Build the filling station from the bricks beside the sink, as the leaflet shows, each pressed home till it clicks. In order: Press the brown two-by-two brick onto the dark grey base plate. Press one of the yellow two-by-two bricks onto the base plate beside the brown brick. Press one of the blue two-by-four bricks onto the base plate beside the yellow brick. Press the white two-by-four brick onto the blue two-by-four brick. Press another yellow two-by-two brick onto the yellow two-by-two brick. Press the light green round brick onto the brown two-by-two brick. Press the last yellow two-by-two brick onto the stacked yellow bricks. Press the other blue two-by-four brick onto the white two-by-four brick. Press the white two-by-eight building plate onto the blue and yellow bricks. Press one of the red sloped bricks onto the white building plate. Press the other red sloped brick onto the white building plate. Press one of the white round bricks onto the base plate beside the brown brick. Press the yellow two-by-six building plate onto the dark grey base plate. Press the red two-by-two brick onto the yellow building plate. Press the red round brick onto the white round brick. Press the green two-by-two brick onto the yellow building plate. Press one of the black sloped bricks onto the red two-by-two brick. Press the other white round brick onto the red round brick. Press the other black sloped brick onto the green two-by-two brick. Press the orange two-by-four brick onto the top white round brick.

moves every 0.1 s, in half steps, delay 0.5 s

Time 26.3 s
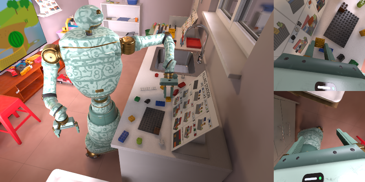C540 R393717400499600500404499472110e351684454 L555671436499584445400500502030e559610539

L474538442496514500500
L486546470496508500500
L496540490496504498500
L502528501
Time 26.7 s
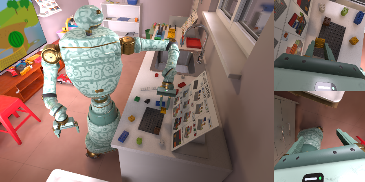C540 R393717400499600500404499472110e351684454 L544672411486582445403499523030e566613514

L501512503500500500500
hold
hold
hold
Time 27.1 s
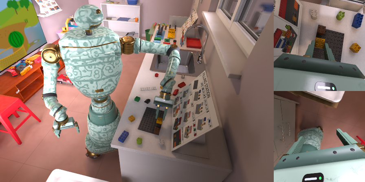C540 R393717400499600500404499472110e351684454 L539680400481581444405500532030e566616499

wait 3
L503502503
L504506506
L502508505
L499508502
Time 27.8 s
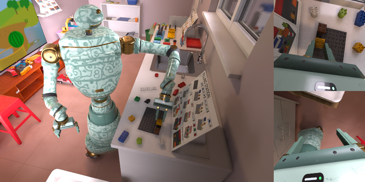C540 R393717400499600500404499472110e351684454 L539683400481581444405500532030e565617498

L499510502
L499516502
L499522502
L499526502
L499528502
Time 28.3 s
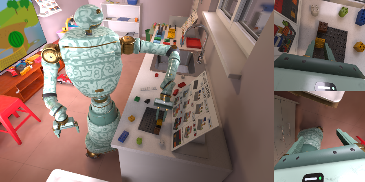C540 R393717400499600500404499472110e351684454 L539684401481581444405500532030e565618499

hold
hold
hold
L499508502
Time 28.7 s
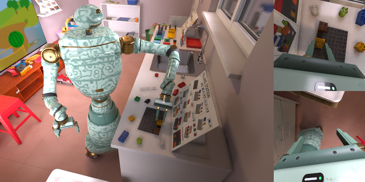C540 R393717400500600500404500472110e351683454 L539684401481580443405500532030e565618499

L499496502
L500494504
hold
L498502504
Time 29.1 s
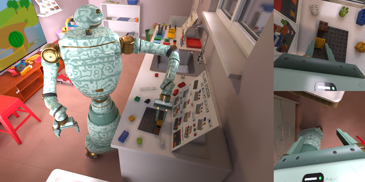C540 R393717400500600500404500472110e351684454 L539685401481579442405500532030e565619499

L497508501
L500512500
L500516500
L499522502
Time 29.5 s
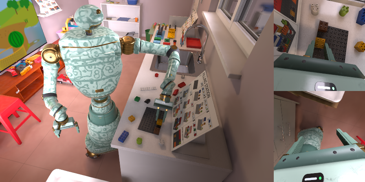C540 R393717400499600500404499472110e351684454 L540684401481581444405500532030e565618499

L499526502
L501528503
hold
hold
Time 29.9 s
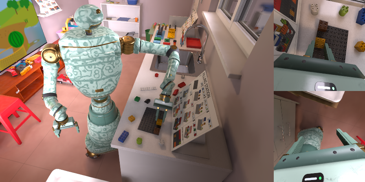C540 R393717400499600500404500472110e351683454 L539685401481580443405500532030e565618499

L502510501
L500498500
L500494500
hold
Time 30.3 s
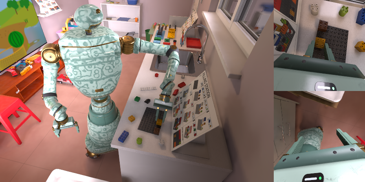C540 R393717400500600500404500472110e351683454 L539685401481579442405501532030e565619499

L498500499
L498506499
L500512500
L502514501
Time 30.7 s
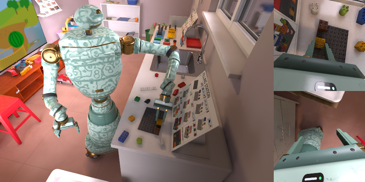C540 R393717400499600500404499472110e351684454 L539685401481581444405500532030e565619499

L501520503
L501524503
L501522503
hold
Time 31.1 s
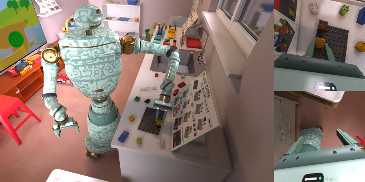C540 R393717400499600500404499472110e351684454 L539685401481581444405500532030e565619498

hold
L501512503
L501504503505500498511
L501502503
